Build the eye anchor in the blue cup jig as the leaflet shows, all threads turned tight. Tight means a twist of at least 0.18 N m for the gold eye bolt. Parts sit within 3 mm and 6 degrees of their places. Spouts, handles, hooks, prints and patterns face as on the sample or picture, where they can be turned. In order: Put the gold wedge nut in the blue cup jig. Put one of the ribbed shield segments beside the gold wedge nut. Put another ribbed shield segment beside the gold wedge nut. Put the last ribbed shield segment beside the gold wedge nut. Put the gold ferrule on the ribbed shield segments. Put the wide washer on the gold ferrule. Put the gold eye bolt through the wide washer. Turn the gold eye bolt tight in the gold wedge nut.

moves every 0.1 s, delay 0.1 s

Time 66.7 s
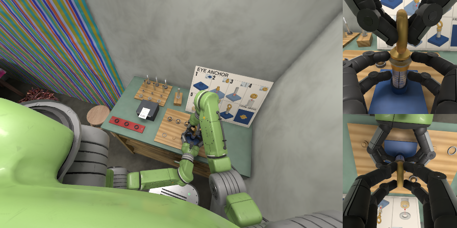C559 R533671325499600498410500543005t518491647i518512646m482511646r482489646e545631253 L534687327532518593594500467031t518524631i518477631m482479630r482521630e445641259

R500499498500562500500
R500500499500562500500e501504498
R500500499500562500500
R500500498500562500500e501504497
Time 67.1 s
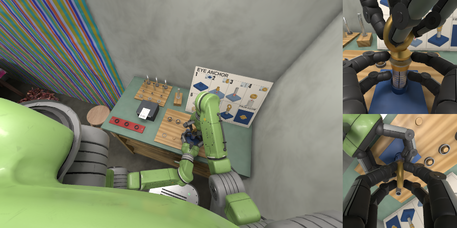C559 R533672325498600499465500594005t518490647i518512646m482511646r482489646e545633253 L533687327532518593594500467031t518524631i518477631m482479630r482521630e445641259

R500499498500561500500
R500499498500561500500
R500500499500557500500
R500499499501549500500
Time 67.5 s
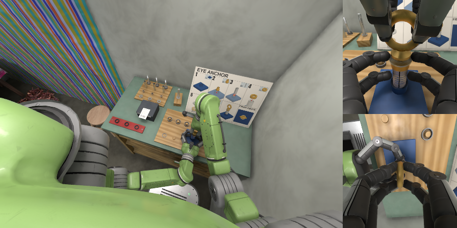C559 R533672325498600501549500587005t518491647i518512646m482511646r482489646e545635253 L533688327532518593594500467031t518524631i518477631m482479630r482521630e446641259

R499499499501530500500
R499499499500512500500
hold
R500499499500500500500
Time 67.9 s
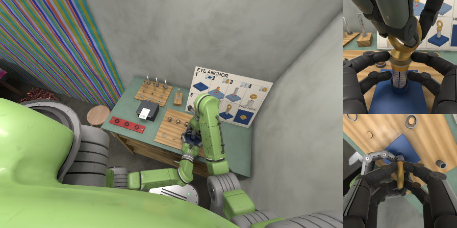C559 R533672325499600502583500555005t518490647i518512646m482511646r482489646e545638253 L533688327532518593594500467031t518524631i518477631m482479630r482521630e445641259

hold
Rt500511495i500484493m500486494r500514494
R500497499499499499500t500504498i500495498m500495498r500505498 Lt500499500i500501500
R500495500499498499500t500499500i500501500m500501500r500499500 Lt500501500i500499500m500499500r500501500
R500492500499495499500t500499500i500501500m500501500r500499500 Lt500502500i500498500m500498500r500502500
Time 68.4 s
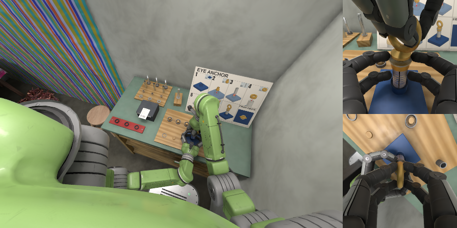C560 R533672325500600501583500556007t518490647i518513647m482512647r482488646e545637254 L533688327532518593594500467031t518524631i518477631m482479630r482521630e445641259

R500488499500489500500t500498500i500501500m500501500r500498500 L499500498t500502500i500498500m500497500r500503500
R500487498500470500500t500498500i500502500m500502500 L498501494t500503500i500497500m500497500r500503500
R500486499500450500500t500493500i500505500m500506500r500495500 L496502489498500501500t500504500i500495500m500494500r500506500
R500489499500439499500t500492500i500507500m500507500r500493500 L495505485497500501500
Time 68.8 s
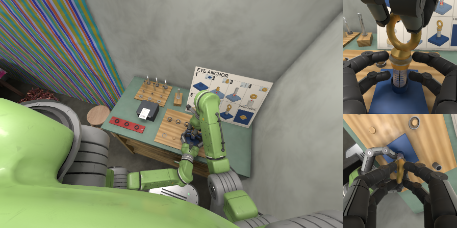C559 R533667325500600501563500578011t518487647i518515647m482513647r482486647e545632254 L533688326532518593594500467037t518527631i518474631m482476630r482524630e444641259

R500493499500437500500i500505500m500506500r500494500 L495510483496500502500m500496501r500504501
R500497499500437500500 L496516486496500502500
R500499499500437500500 L497518492496500501500r500501501
R500500499500437500500 L499515496497500501500i500500499
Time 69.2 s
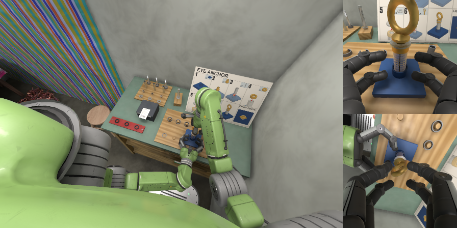C559 R533665325500600500479500598024t518480647i518521647m482520647r482480647e545627253 L531693320532524592594500467043t518530631i518471631m482471630r482529630e444641260

R500500499500438500500 L500510498497500501500
R500499499500438500500 L500508499
R500499499500437500500e501474494 L500506499e501502500
R500499499500437500500 L500503499e499504500
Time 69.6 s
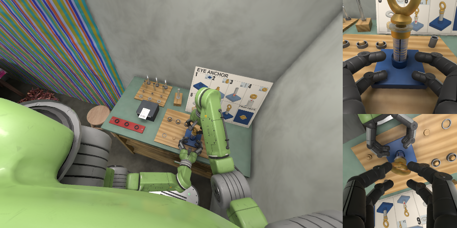C559 R533665325500600500411500546025t518480647i518521647m482520647r482480647e545621252 L531698320532527591594500467043t518530631i518471630m482471631r482529631e445642260

R499500499501437500500 L499502499499500500500r500501500e499502500
R500500499501438500500
R500499500500437500500
R500500499500437500500 Lm500499500
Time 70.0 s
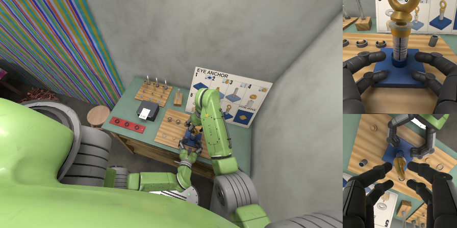C559 R533666325500600500409500459025t518480647i518521647m482520647r482480647e546616251 L531699320532528591594500467043t518530631i518471630m482471631r482529631e445643260

R500499500500437500500e500498500
R500499499500437500500 Lr500501500
R500499499500437500500e500501500
R500499499500438500500e500502499 Le501499500
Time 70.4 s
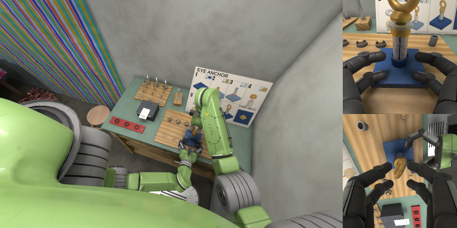C559 R533665325500600499464499407025t518480647i518521647m482520647r482480647e546614251 L531698320532528591594500467043t518530631i518471630m482471630r482529630e444643260

R500500499500438500500
R500499499500437500500e500499499
R500501499500437500500e500502499 Le501500500
R500499500501437500500e500504499 Lr500502500
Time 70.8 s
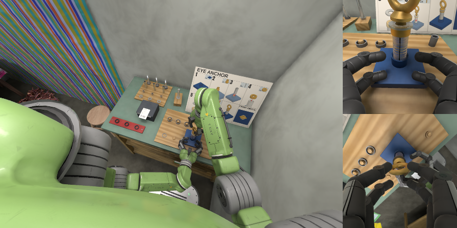C559 R533665325501600499550499413025t518480647i518521647m482520647r482480647e545614250 L531698320532528591594500467043t518530631i518471630m482471630r482529630e444643260

R500499500500437500500
R500502498500437500500e500499499 Lr500502501
R500504499500438500500e500503499
R500512499500442500500e501507498 Lr500501501e501499500
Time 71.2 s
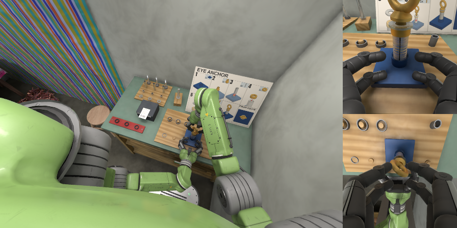C559 R533665325501600500599499484025t518480647i518521647m482520647r482480647e545613250 L531698320532528591594500467043t518530631i518471630m482471630r482529630e444643260

R500517500500449500500 Lm500499501
R500513500500468501500
hold
hold
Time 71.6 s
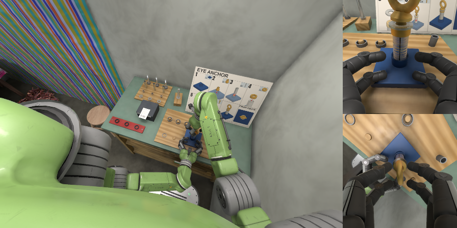C559 R533671325500600500585500552025t518480647i518521647m482520647r482480647e546615250 L531698320532528591594500467043t518530631i518471630m482471631r482530631e444643260

hold
Rt500506500i500495500m500495500r500505500
R501499499500501500500
R501499499500503500500t500506500i500495500m500495500r500505500
R500500500500506500500t500505500i500494500m500495500r500505500 Lm500500501
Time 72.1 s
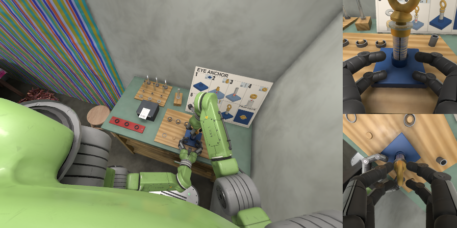C559 R533670325500600500586500552018t518484647i518518647m482517647r482483647e546615250 L531698320532528591594500467043t518530631i518471630m482471631r482530631e444643260

R500500500500520500500i500494500m500495500r500505500
R500500499500535499500t500503499i500496499m500496499r500504499 Lr500500501
R500500499500549500500t500507497i500491496m500490496r500510496
R500500499500556500500t500512494i500485492m500484492r500515492
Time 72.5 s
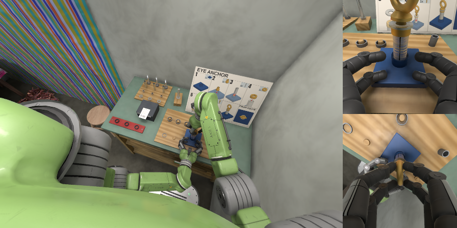C559 R533670325500600500596500527009t518488647i518512647m482513647r482488647e546617250 L531698320532528591594500467043t518530631i518471630m482471631r482530631e444643260

R500500500500559500500i500486493m500485493r500513493
R500500500500560500500t500512494i500486493m500485493r500513494
R500499500500560500500t500512494i500484492m500484492r500514493
R500500499500560500500 Lr500500499
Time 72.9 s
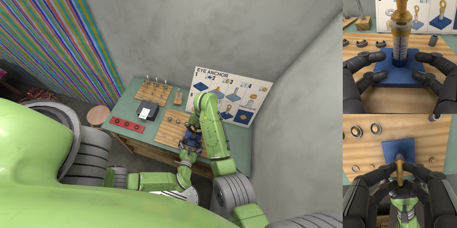C559 R533671325500600500586500449006t518489646i518511646m482511646r482490645e546621250 L531698320532528591594500467043t518530631i518471630m482471631r482529631e444643260

R500500499500560500500 Lm500499500
R500500500500560500500
R500500500500560500500
R500500499500560500500
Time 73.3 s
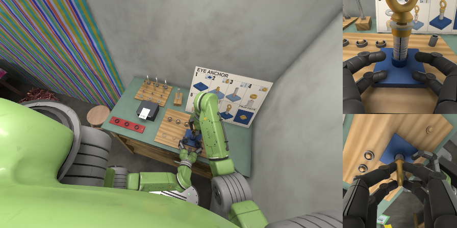C559 R533671325500600500507500400006t518489646i518511645m482511645r482490645e545626251 L531698320532528591594500467043t518530631i518471630m482471631r482529630e444643260

R500500499499560500500
R500500499499560500500
R500499499500560500500
R500499499500559500500
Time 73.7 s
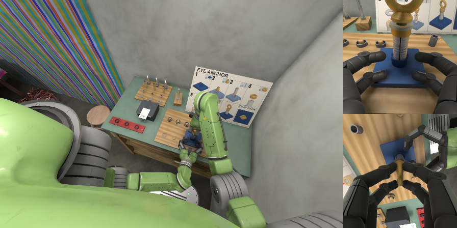C559 R533671325500600500430499429006t518489646i518511645m482511645r482490645e545630252 L531698320532528591594500467043t518530631i518471630m482471630r482529630e444643260

R500500500500559500500
R500500500499560500500e500504503 Lr500501500
R500500499499560500500e500501501 Lr500501501
R500499499500560500500e500500499
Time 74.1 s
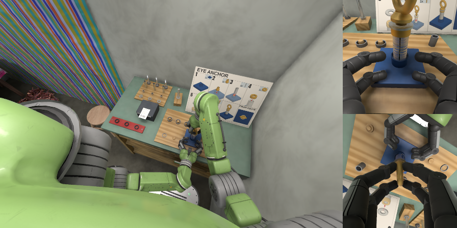C559 R533671325499600500400499506006t518489646i518511645m482511645r482490645e545632253 L531698320532528591594500467043t518530631i518471630m482471630r482529630e444643260

R500499499500560500500e500500499 Lr500500501
R500500499500560500500
R500500499500560500500e500502501
R500500499500560500500e500500500
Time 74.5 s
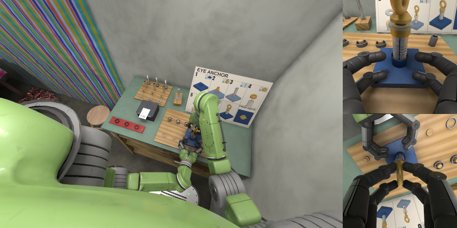C559 R533671325500600500439500579006t518489646i518511645m482511645r482490645e545633253 L531698320532528591594500467043t518530631i518471630m482470631r482529631e444642260

R500500499500560500500e500499500 Lm500500501
R500499499500560500500
R500499499500560500500e500505502
R500500500500560500500
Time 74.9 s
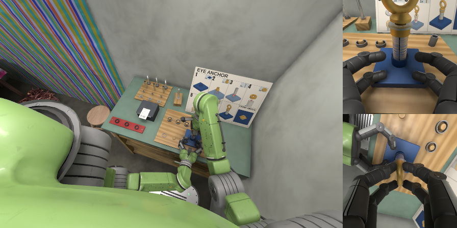C559 R533672325500600500518500598006t519489646i518511645m482511645r482490645e545634253 L531698320532528591594500467043t518530631i518471630m482471631r482529631e444643260

R500500500500557500500
R500499499500550500500
R500499499501532500500 Lm500500499
hold
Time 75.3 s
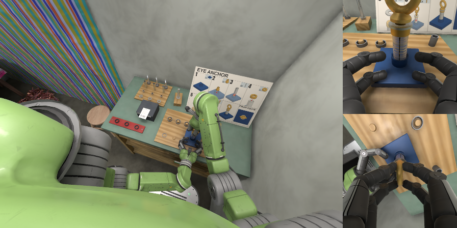C559 R533671325500600500581500559006t519489646i518511645m482511645r482490645e545636254 L531698320532528591594500467043t518530631i518471630m482471631r482529631e444643260

Rt500511495i500487494m500487494r500511495
Rt500509496i500490496m500490496r500508497
Rt500507497i500492497m500492497r500506498
R500499499500499500500t500502499i500497499m500497499r500502499 Lm500500501
R500499499500498500500t500499500i500500499m500501500r500500499 Lr500501499
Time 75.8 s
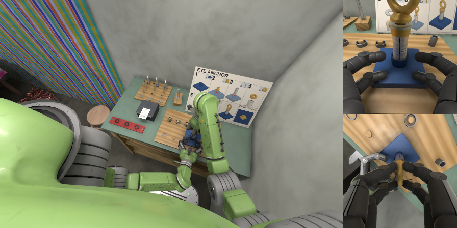C559 R533671325500600501583499556007t519489646i518512646m482512646r482489645e545636254 L531698320532528591594500467043t518530631i518471630m482471630r482529631e444642260

R500497499500495500500t500499500i500501500r500499500
R500493499500489500500t500498500i500501500m500502500r500499500
R500489499500471500500t500498500i500502500m500502500r500498500
R500486500500452500500t500494500i500505500m500506500r500494500 Lr500500501
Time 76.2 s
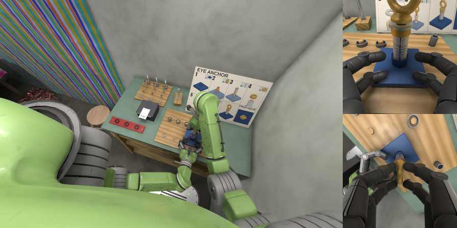C559 R533669325500600501576499565010t519487646i518514646m482513646r482487645e545635254 L531698320532528591594500467043t518530631i518471630m482471630r482530630e444643260

R500489499500442500500t500494500i500506500e501478496 Le500501500
R500494499500440500500t500495500m500505500r500495501
R500498499500440500500r500497501
R500499500500441500500i500502501m500502501r500498501
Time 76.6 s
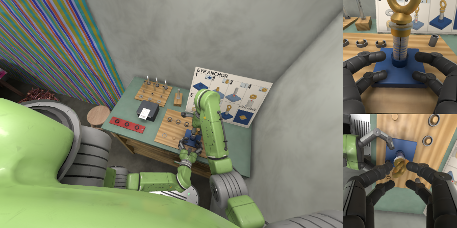C559 R533666325500600501495499600023t519480646i518519646m482519646r482481646e545628253 L531699320532528591594500467043t518530631i518471630m482471631r482529631e444643260

R500499500500440500500r500498501
R500500500500440500500
R500500499500440500500t500499500
R500499499500440500500
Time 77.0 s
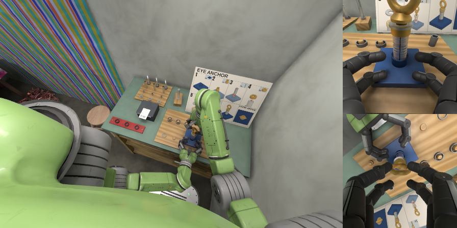C559 R533666325500600500429500570024t519480646i518521647m482520647r482480647e545625252 L531699320532528591594500467043t518530631i518471630m482471631r482529631e444643260

R500499499500440500500
R500500500500440500500
R500500500500440500500
R500500500500440500500
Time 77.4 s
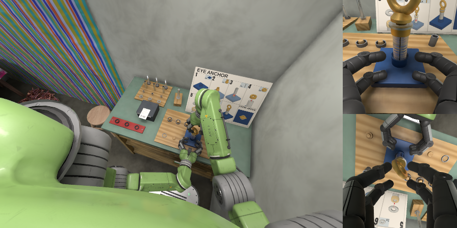C559 R533666325499600499402499482025t519479646i518521647m482520647r482480647e546620252 L531699320532528591594500467043t518530631i518471630m482471631r482529631e444643260

R500499499501440500500
R500500499500441500500
R500499499500440500500e500486498 Le500501500
R500499500500440500500e500492498
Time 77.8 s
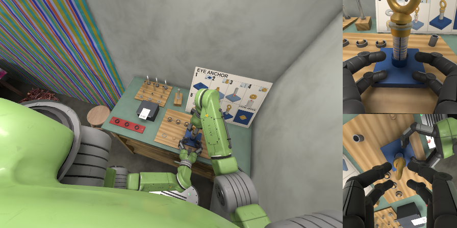C559 R533666325500600499449499414025t519479646i518521647m482520647r482480647e546616251 L531699320532528591594500467043t518530631i518471630m482471631r482529631e444644260

R500499499501440500500 Le503499500
R500500500501440500500e500500499
R500500499500440500500e500501500 Le502498500
R500500500500440500500e500504501
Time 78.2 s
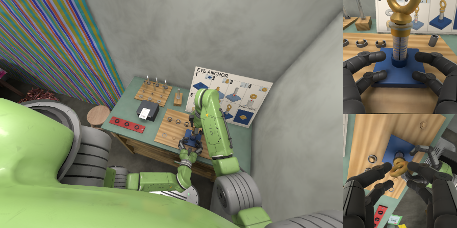C559 R533666325500600500531499405025t519479646i518521647m482520647r482480647e546614251 L531698320532528591594500467043t518530631i518471630m482471631r482529631e444643260

R500499500500440500500 Lr500499500
R500500499500440500500e500500499
R500499499500440500500e500501499 Le501499500
R500500499500440500500 Lm500500499
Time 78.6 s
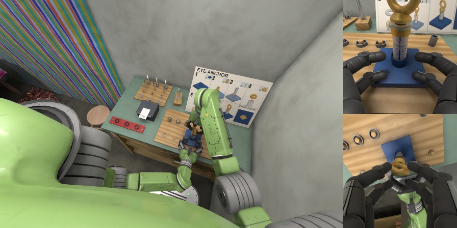C559 R533666325501600500592499461025t519479646i518521647m482520647r482480647e546614250 L531698320532528591594500467043t518530631i518471630m482471631r482529631e444643260

R500501500500440500500e500500499
R501506499500441500500
R500511500500443500500
R500516500500450500500 Lr500500501
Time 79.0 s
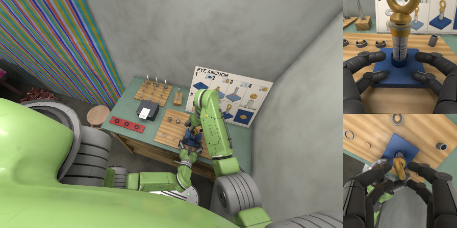C559 R533667325501600500591499542025t519479646i518521647m482520647r482480647e546613250 L531698320532528591594500467043t518530631i518471630m482470630r482529630e444643260

R500514499500469500500 Lm500500501
R500506499500488501500 Lr500501500
R500500499 Lr500501500
R500499499501500500500
